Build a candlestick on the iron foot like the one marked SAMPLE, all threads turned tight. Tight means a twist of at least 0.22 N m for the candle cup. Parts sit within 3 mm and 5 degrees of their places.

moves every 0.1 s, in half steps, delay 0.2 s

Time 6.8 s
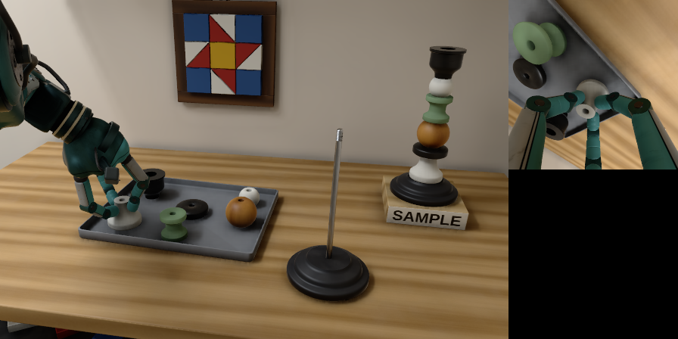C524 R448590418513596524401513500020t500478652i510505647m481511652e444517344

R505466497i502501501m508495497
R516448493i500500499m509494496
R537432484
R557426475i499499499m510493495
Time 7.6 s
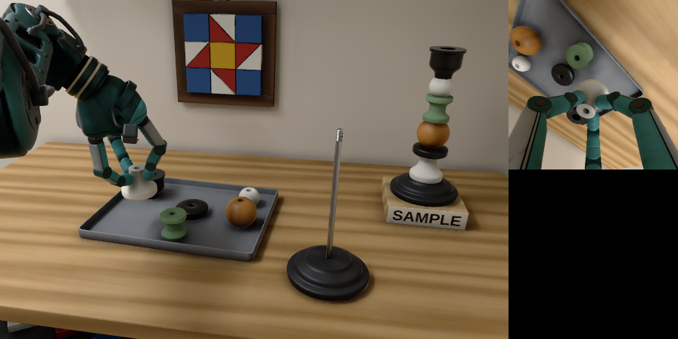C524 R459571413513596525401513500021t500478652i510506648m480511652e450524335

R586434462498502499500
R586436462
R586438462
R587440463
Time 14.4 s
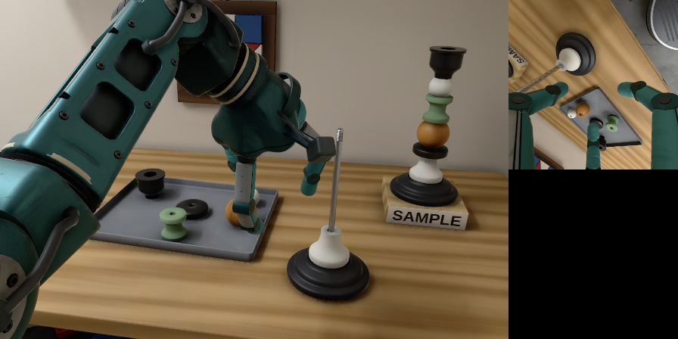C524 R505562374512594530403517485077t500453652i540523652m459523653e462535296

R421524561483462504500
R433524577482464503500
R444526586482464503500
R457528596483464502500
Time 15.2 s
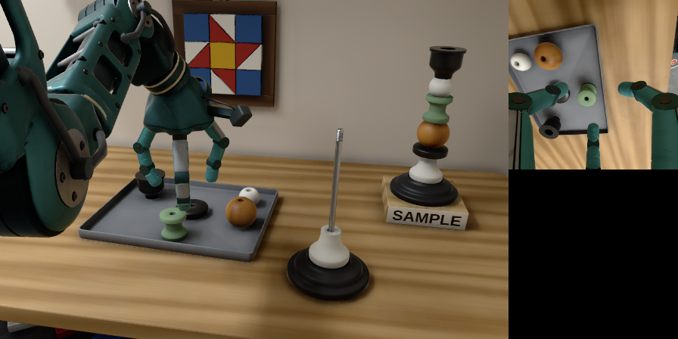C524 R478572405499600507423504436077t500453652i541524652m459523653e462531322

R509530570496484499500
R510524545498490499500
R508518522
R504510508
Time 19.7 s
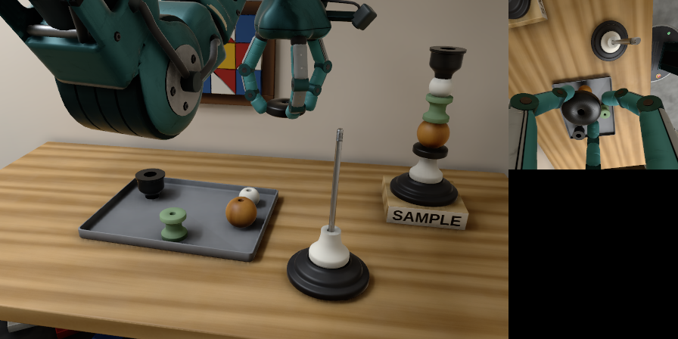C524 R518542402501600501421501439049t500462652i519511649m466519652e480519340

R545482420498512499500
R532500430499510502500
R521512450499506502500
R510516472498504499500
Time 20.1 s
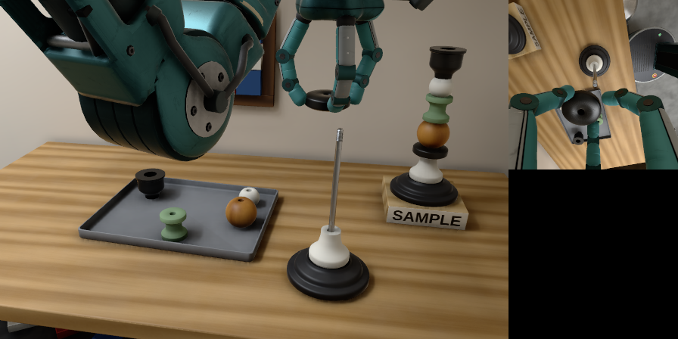C524 R528536385500600501415501447049t500462652i519511649m466519652e486521334

R503512490
R500508497
hold
R500500500
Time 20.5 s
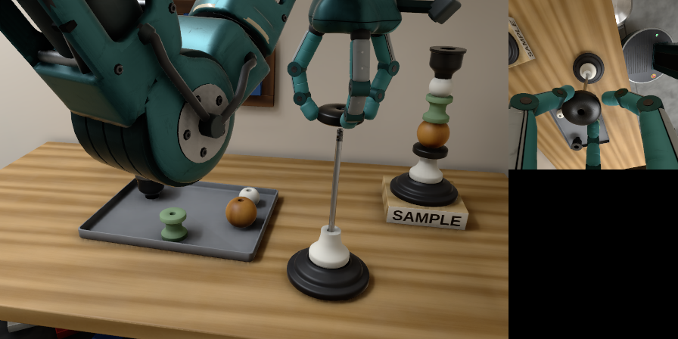C524 R530538380500600500414500449049t500462652i519511649m466519652e486523330

hold
R500500500
R502504501
R500508503
R500510503
R500510500
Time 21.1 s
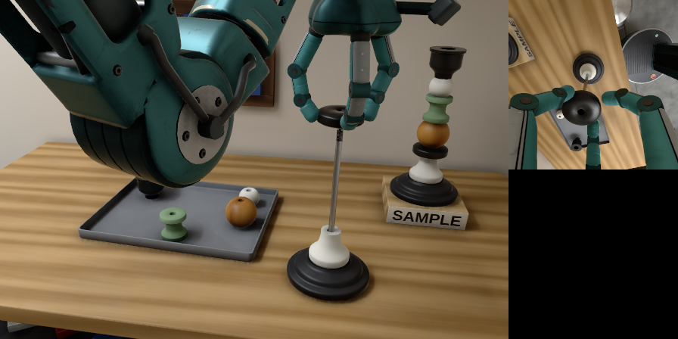C524 R530539380501600500414500449049t500462652i519511649m466519652e486524329

R500510500
R500510500
R500508500
R500508500
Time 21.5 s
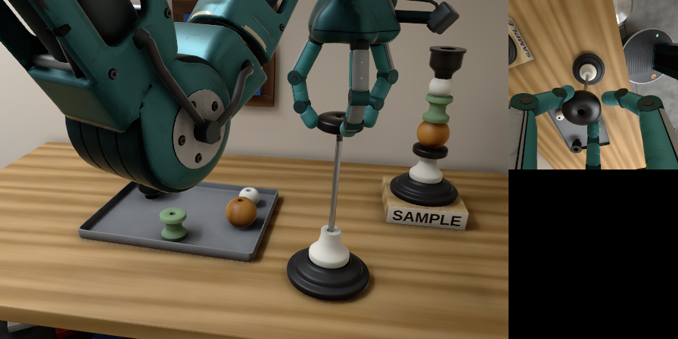C524 R530541380500600500414500449049t500462652i519511649m466519652e485524328

hold
hold
hold
R498510499
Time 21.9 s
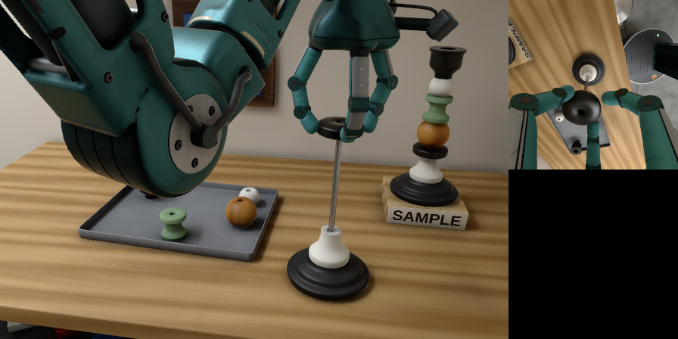C524 R530543380501600500414500449049t500462652i519511649m467519652e485525328

R498522499503500500500
R498540499511500499500
R500554497521500499500
R498566496530498501500
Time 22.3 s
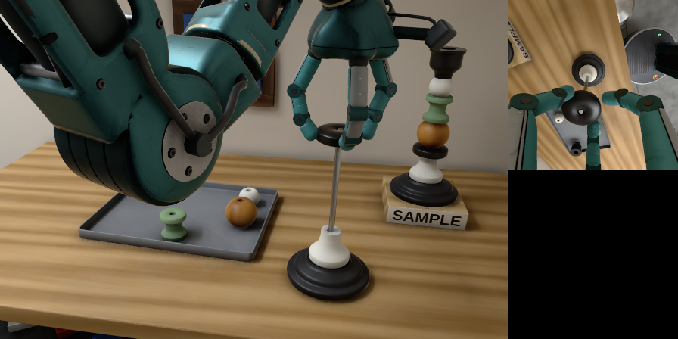C524 R530546380501600501414501449049t500462652i519511649m467519652e484525326

R500570497534500500500
R500568497533500501500
R500562497528500500500
R498562499
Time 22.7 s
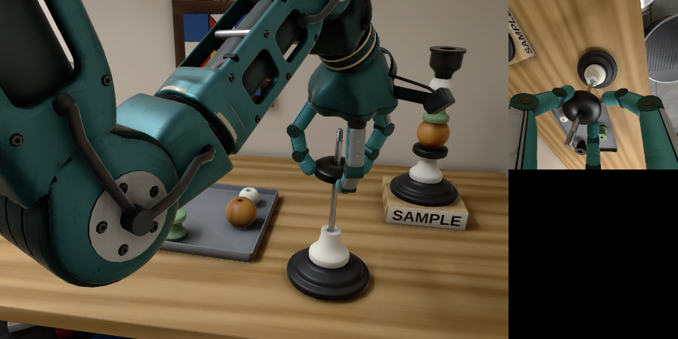C524 R530559380500598522414512450049t500462652i519511649m467519652e478531314

R499564502506500499500
R499560502
R499548502
R499532502
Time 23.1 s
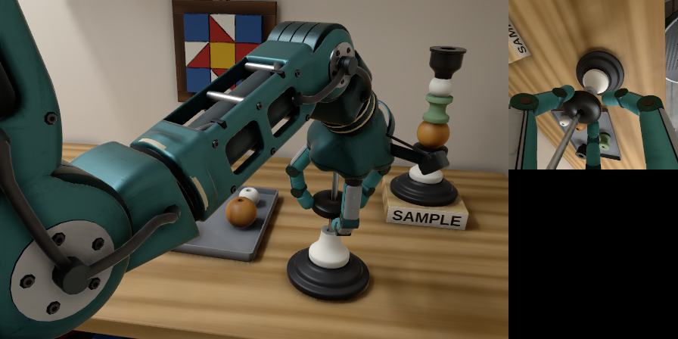C524 R530572380500595532414516451049t500462652i519511649m467519652e472534306

R499520502
hold
hold
hold
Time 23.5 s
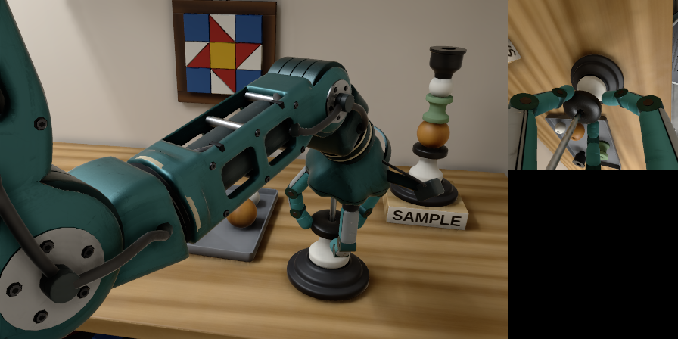C524 R530578380500595532414516452049t500462652i519511649m467519652e471534304

R499502502t500506499m508496499
Rt500501500m501500500
R499500502t500499500i501501500m499500500
R500496500t500499500i502501500m499501500
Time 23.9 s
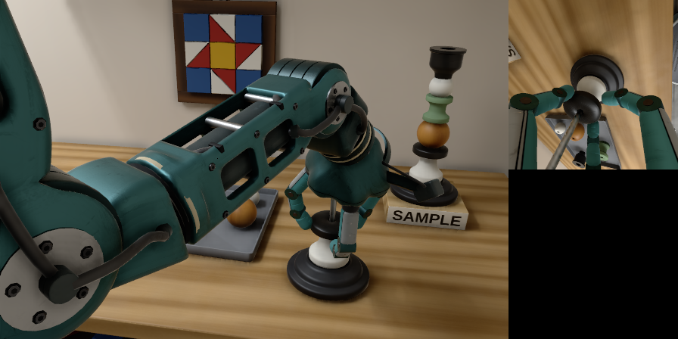C524 R530578380500595532414517452050t500461653i519511649m466519653e471534304

R500488497t500498500i503502501m498501500
R501478493t500498500m498501500
R500458484t500494500i512507502m495503500
R499438479t500496500i514508503m497502500
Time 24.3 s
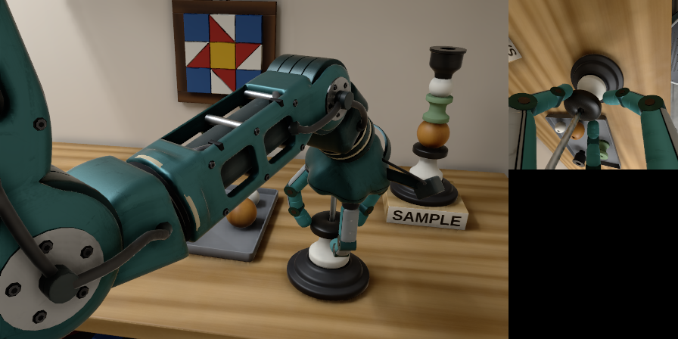C524 R530577379500595532414516451054t500459653i521512649m465520653e471534304

R499428476t500499500i513508503
R498430475i508505502
R490446474
R478468474502498501500i503501500
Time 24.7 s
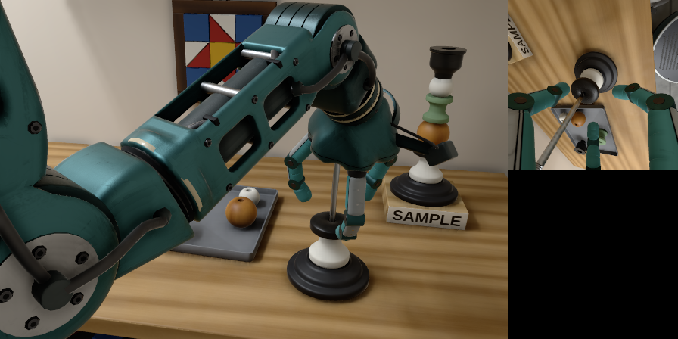C524 R530564375500595532414517451070t500455653i535520652m461522653e471534304

R454496475504498501500
R430516481507500501500
R417534504510502500500
R414542532510504498500
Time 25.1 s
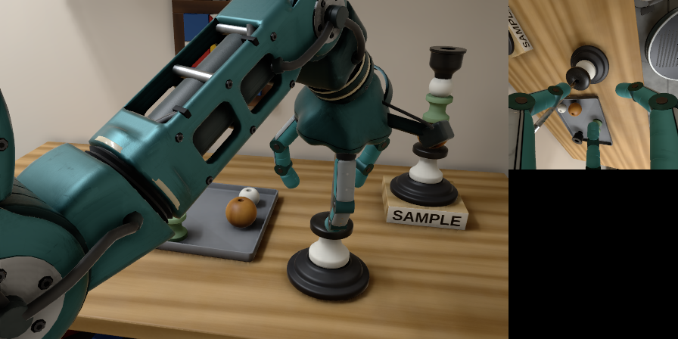C524 R523559370500594534414517451072t500456653i538522653m461522653e468535300

R425544560508504496500
R437542580508504496500
R453538594507504498500
R462532599507504498500
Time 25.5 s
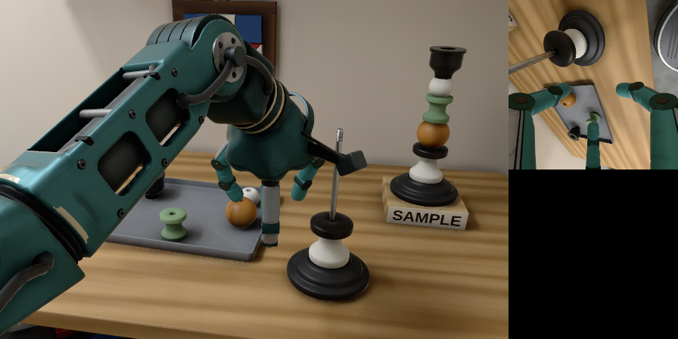C524 R507568378503592540414522455072t500456653i538522652m461522653e459535291

R473522602
R481516598504500501500
R492512585505496504500
R500510565503492505500
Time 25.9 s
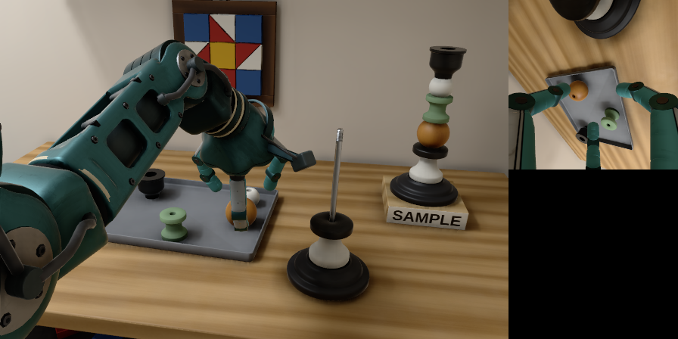C524 R500574399505590543413525457072t500456653i538522652m461522653e463535301

R504510539501492506500
R504510517501494506500
R503508503
hold
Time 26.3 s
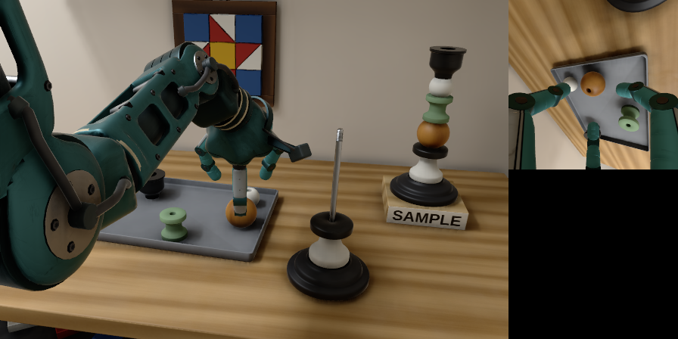C524 R499576411500590544414522454072t500456653i538522652m461522653e466533313

hold
hold
R499510504t500503500i498499500m503498500
R498522512501500498500t500506500i496497500m505497500
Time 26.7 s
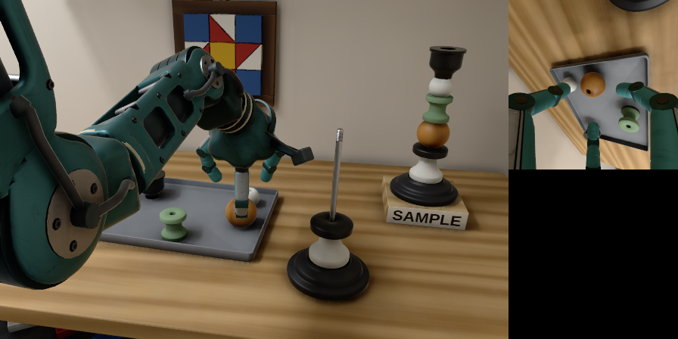C524 R499577411498589545414522453072t500456653i538522652m461522653e467533313

R498540522
R498552527t500502500i498499500m502499500
R500550526t500506498i493496498m507496498
R501540521t500501500i498499500m501499500
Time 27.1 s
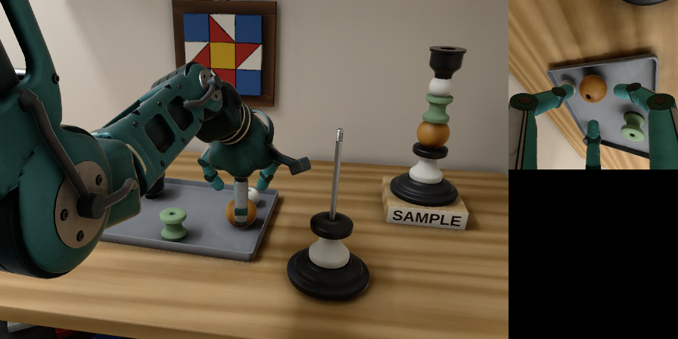C524 R499583414499589545415523453063t500461653i535520653m466520653e467532315

R500528513
R499518507
Rt500499500
hold
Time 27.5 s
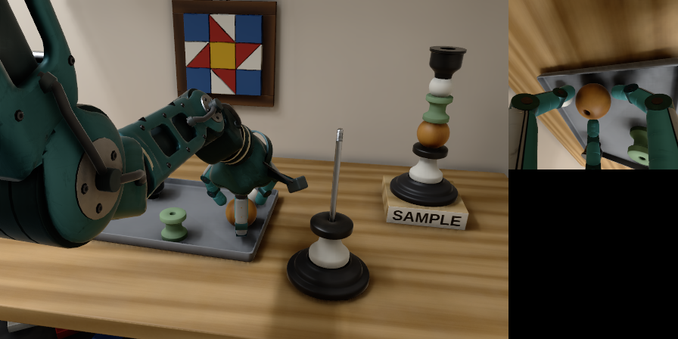C524 R499591418499589545414523453058t500462653i532519652m468519652e468531320

hold
R500500500t500505500i496497500m505497500
hold
Rt500505500i496497500
Rt500505500i496497500m505497500
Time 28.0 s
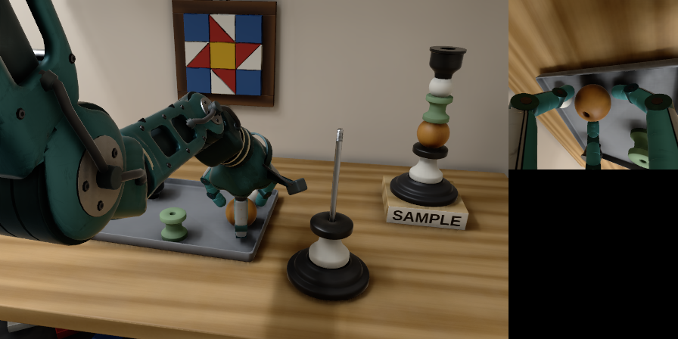C524 R499591418499589545414523453058t500463653i532519652m468519653e468531321

Rt500505500i496497500m505497500
Rt500501499i499499499m502499499
Rt500505498i493496497m507496497
Rt500510496i488493495m512493494
Rt500512496i486492494m515492494
Ri486492495
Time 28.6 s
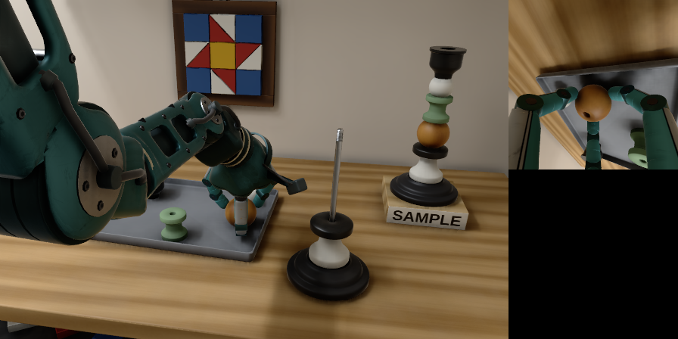C524 R499591418499589545414523453048t500467652i528516652m473516653e468531321

R500494500
R500482500
R500462500
R500440500
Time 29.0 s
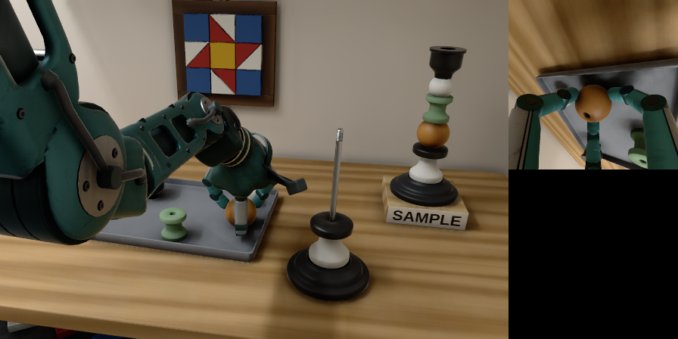C524 R499591418499589545414523453046t500468652i527516652m473515652e468531321

R501416498
R504400495
R508390491
R514388486
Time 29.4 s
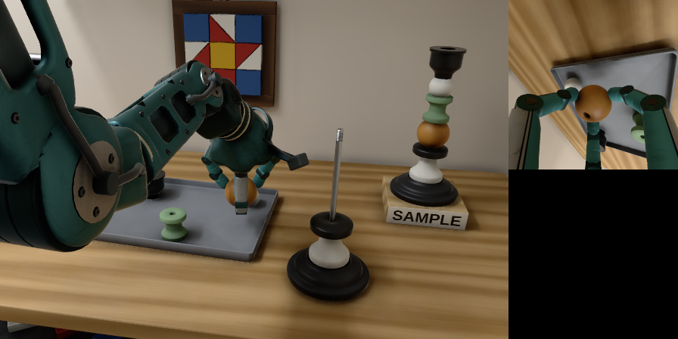C524 R499579418499589545414523453046t500469652i527516652m473515652e468531320

R521390478498502499500
R527394473
R535400464
R544408453499500502500
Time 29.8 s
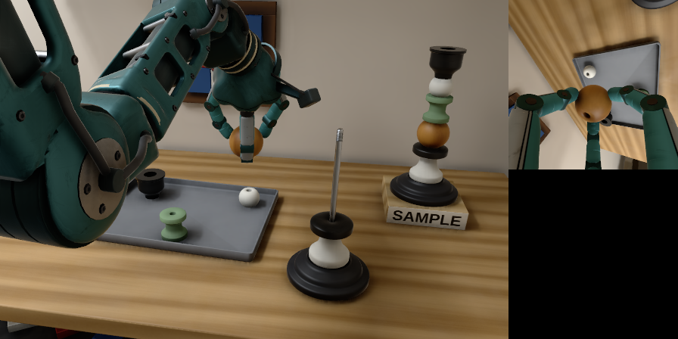C524 R502556415500589545414523454046t500469652i527516652m473515652e469531321

R554420441
R563436433
R570456425
R571474424
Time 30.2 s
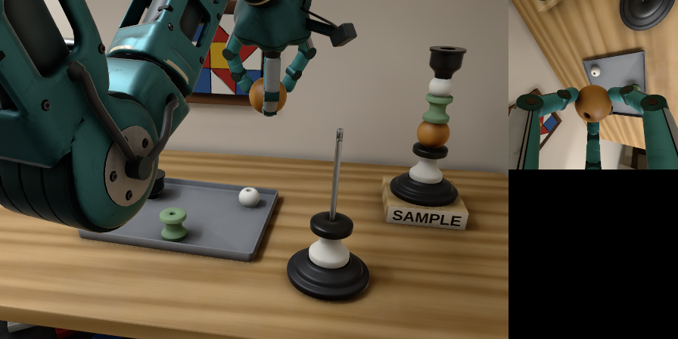C524 R511537405500589545414523454045t500469652i527516652m473515652e474529323

R566494430
R554510441
R537520458
R521520478
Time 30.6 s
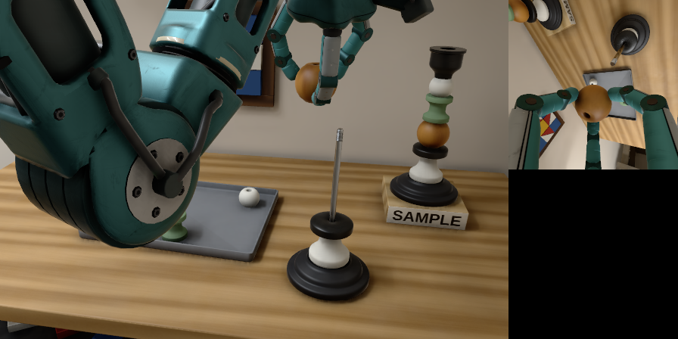C524 R525531390499589545414522454045t500469652i527516652m473515652e481529319

R508516494
R501508498
hold
R500500500
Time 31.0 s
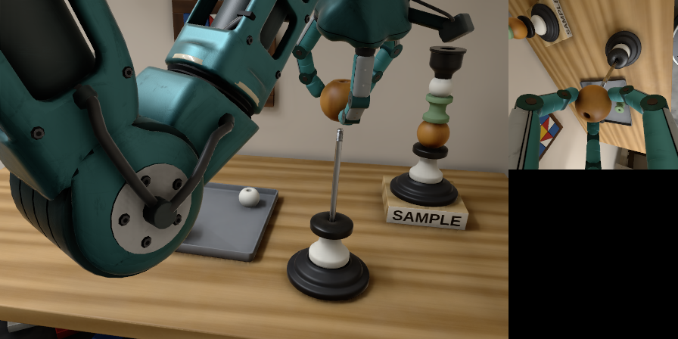C524 R530534384499589545414522454045t500469652i527516652m473515652e481530314

hold
R500502500497502497500
R499504502494502495500
R499508502493500496500
R499510502
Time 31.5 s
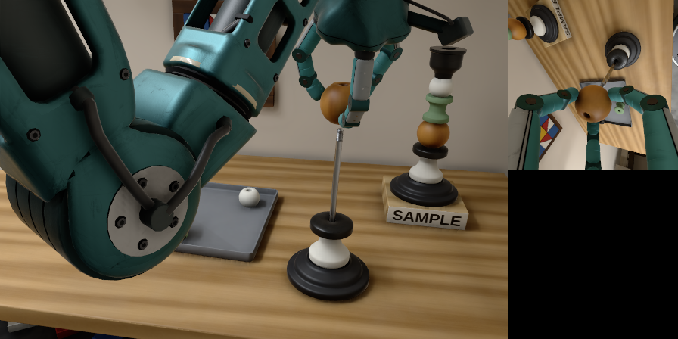C524 R530535384500590544414523454045t500469652i527516652m473515652e481530314

R500510500
R500512500
R501510498
R500508500
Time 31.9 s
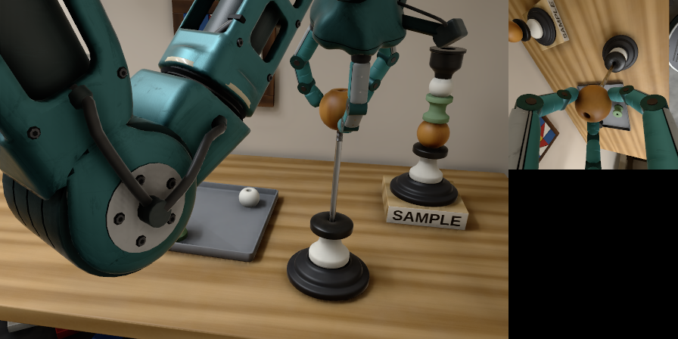C524 R530537384502591541414522453045t500469652i527516652m473515652e480531315

R500506500
hold
hold
hold
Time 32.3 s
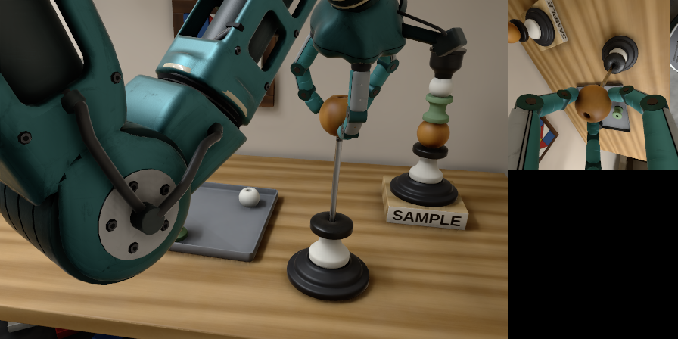C524 R530539384502591541414522454045t500469652i527516652m473515652e479531314

R500512500
R500528500
R498556499
R500576500
R498588499
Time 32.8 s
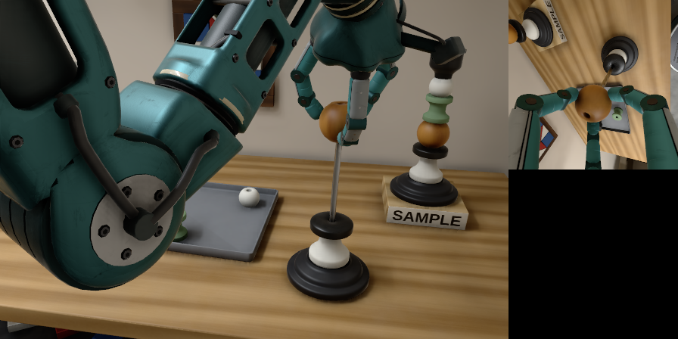C524 R530542384502591541414522454045t500469652i527516652m473515652e478532313

R500586500
R500574500
R500558500
R497540500
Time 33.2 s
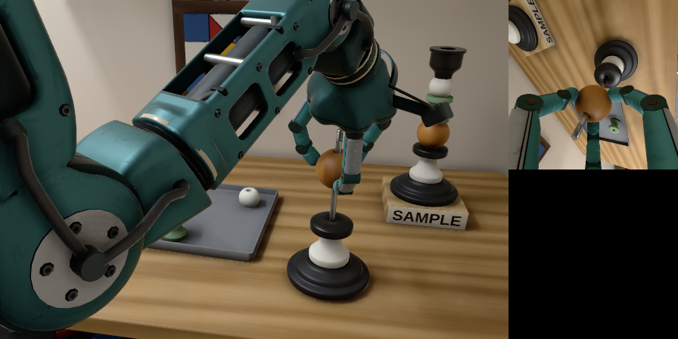C524 R530559384502591541414522453045t500469652i527516652m473515652e473534307

R500524500
R500510500
hold
hold
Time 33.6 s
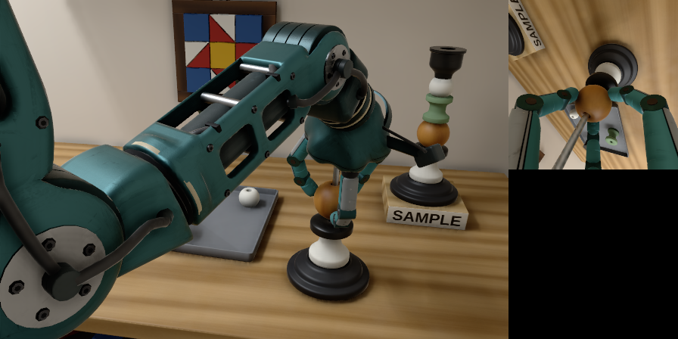C524 R530568384502591541414522454045t500469652i527516652m474515652e471534305

hold
R500500500t500506499i493496498m507496498
R500502500t500501500i499500500m501500500
R499500502t500499500i501500500m499500500
R500494500t500498500i501501500m499501500
R498486496t500498500i502501500m498501500
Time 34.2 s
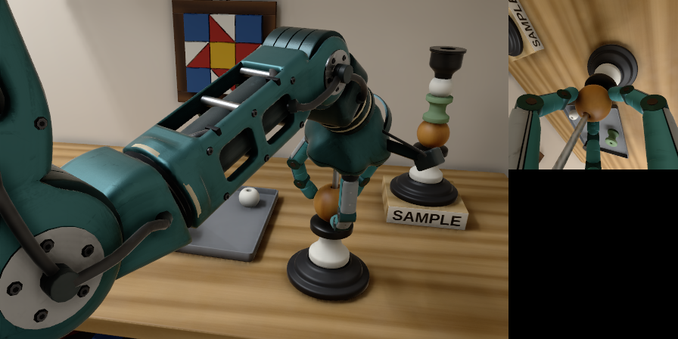C524 R530569384502591541414522454047t500468653i528516652m473516652e471534304

R499476489t500497500i502501500m498501500
R498454477t500496500i504502500m496503500
R498430467
R498410459m497502500
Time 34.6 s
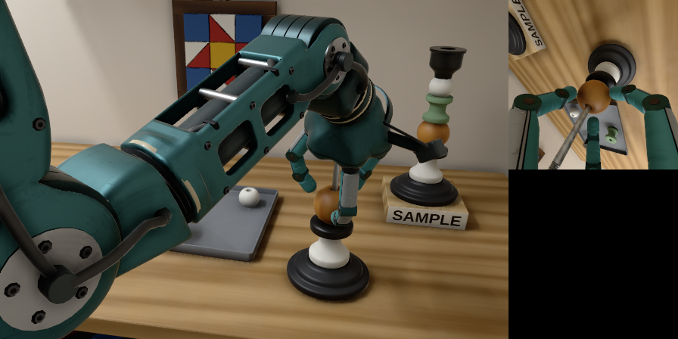C524 R530565383502591541414523454053t500465652i530517653m471517652e471534304

R494402456t500499500
R482408465497500500500
R465424479492500501500
R442456504486500501500
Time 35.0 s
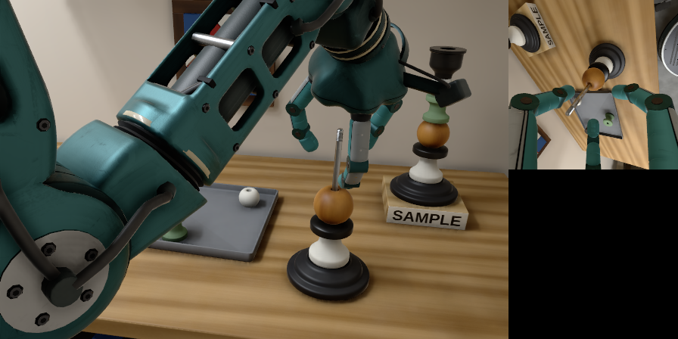C524 R529546374502591541414523454059t500462652i533519653m467519652e472534304

R425488528483500502500
R414518548480500502500
R412540557480500502500
R413554561482500500500
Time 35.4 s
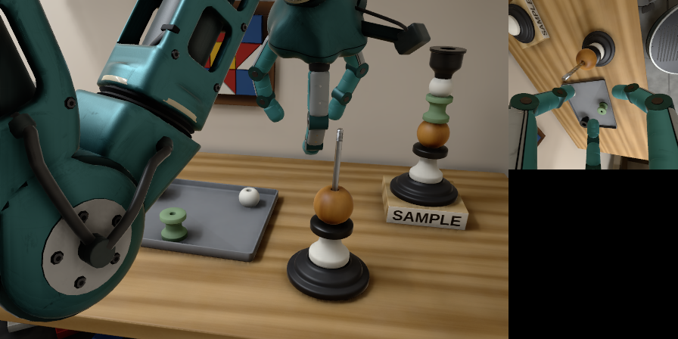C524 R517539376502595532414518452059t500462653i533519653m467519652e473533309

R418560562483500502500
R421562561485500503500
R423566561485500503500
R423570561484500500500
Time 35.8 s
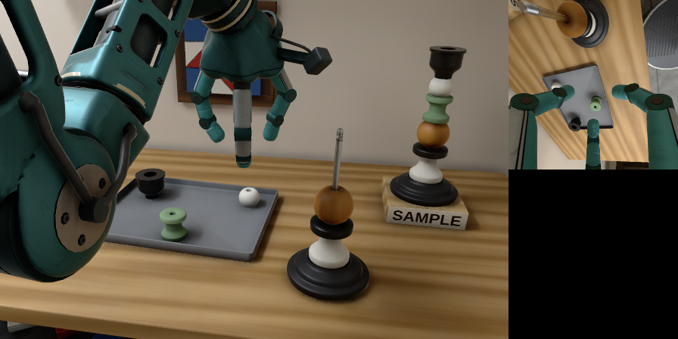C524 R499551388501598519414511450059t500462653i533519653m467519652e468532315

R427572559484500500500
R432572558486500501500
R436572556487500503500
R445568545490498502500
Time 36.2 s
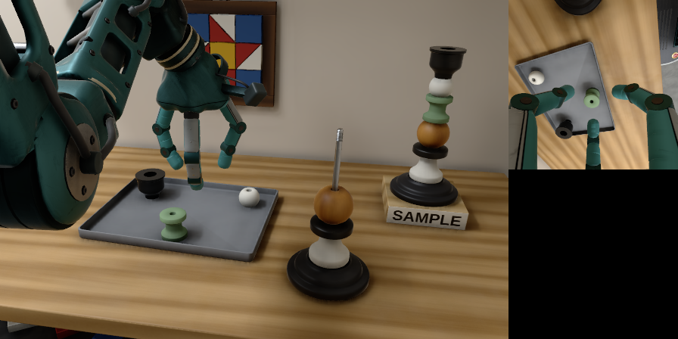C524 R483565400501600507414505450059t500462653i533519653m467519652e464530323

R459558534493498502500
R476542519497500500500
R488526508
R496514502500500500500
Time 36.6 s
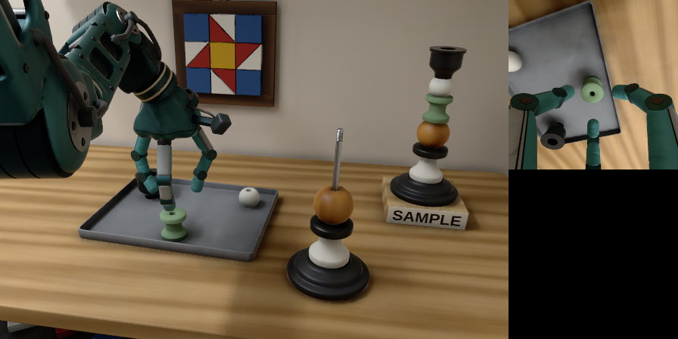C524 R473579409500600500414500449059t500462653i533519653m467519652e460526333

hold
hold
R504508498t500503500i497498500m502499500
R506518499500502500500i497498499m503498499
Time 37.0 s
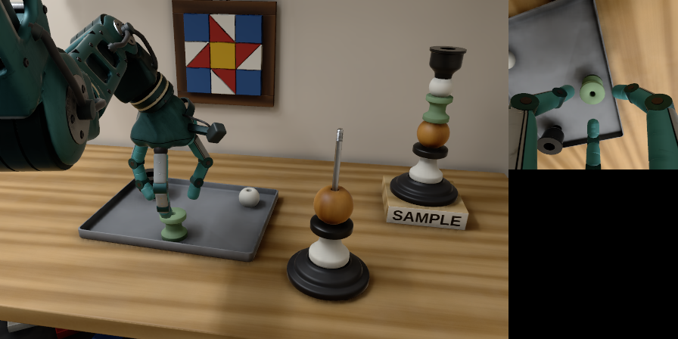C524 R472581410500600500414500449059t500462653i533519653m467519652e459525335

R506526499t500506499i492495498m508495498
R503528500t500501500i499499500m501500500
R501524498t500505499i495497499m505497499
R500516500t500499500i502501501m498501501
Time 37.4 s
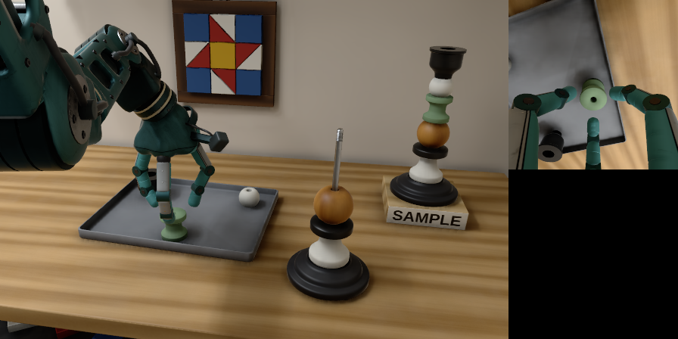C524 R473585410500600500414500450049t500466652i528516651m472516651e459525335

hold
R500502500
hold
hold
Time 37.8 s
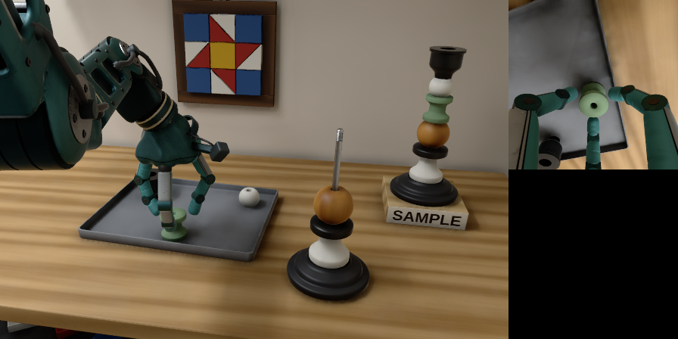C524 R473588410500600500414500450051t500466652i529517652m471517652e460525335

Rt500504500i496498500m504498500
hold
Ri496498500
Rt500504500i496498500m504498500
Ri496498500m504498500
Rt500504500i496498500
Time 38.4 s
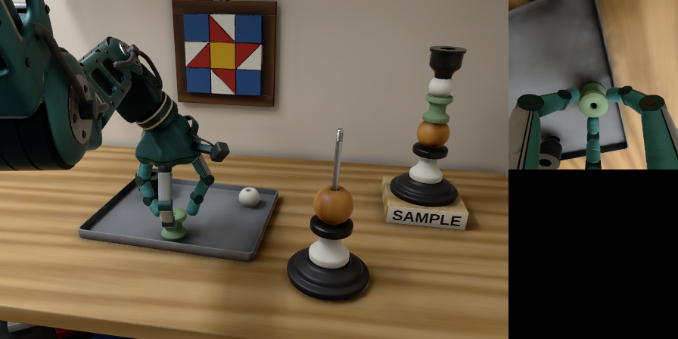C524 R473588410500600500414500450043t500470652i525515652m474515652e460525335

Rt500499500i499499500m501499500
Rt500504499i494496498m506497498
Rt500508497i489493495m511493495
Rt500511496i486492494m514492494
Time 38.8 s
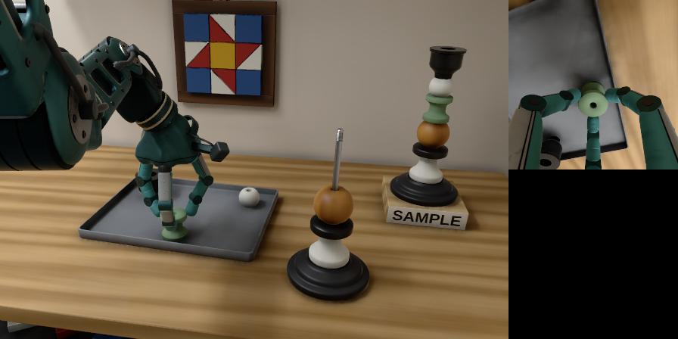C524 R473588410500600500414500450040t500471652i524514653m476514653e460525335

R500494500
R500482500
R505462497
R516440493
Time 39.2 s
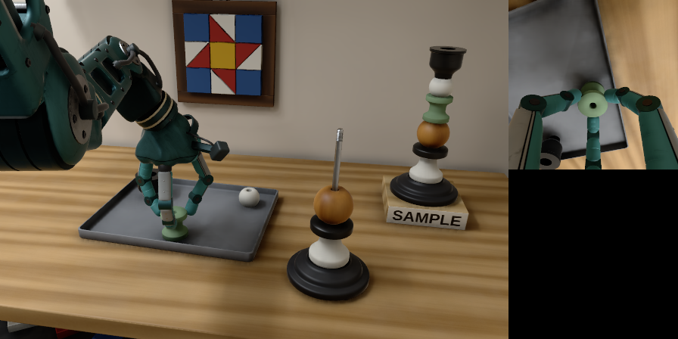C524 R473587410500600500414500450037t500473652i523513652m477513652e460525335

R533422486
R552412478
R567410472
R572412469
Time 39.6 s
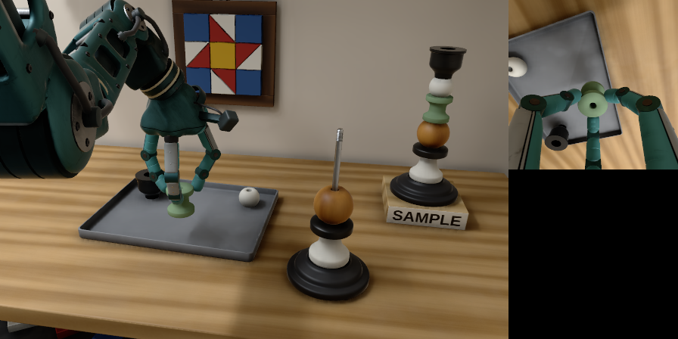C524 R477574408500600500414500450037t500473652i523513652m477513652e461526333

R576416467
R578418466500498500500
R579420467
R579422467
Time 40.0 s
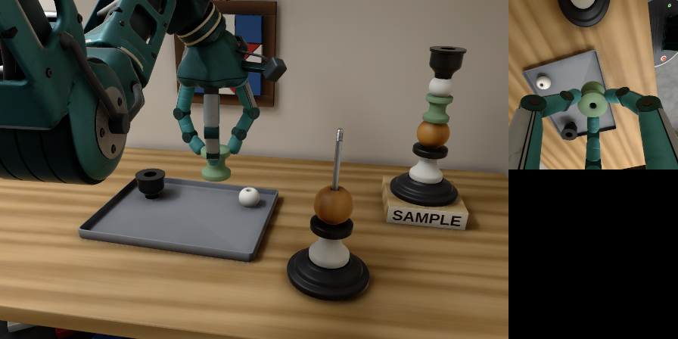C524 R493556401500600500414500450037t500473652i523513652m477513652e467526333

R582424467
R585426464
R585432464
R583440465
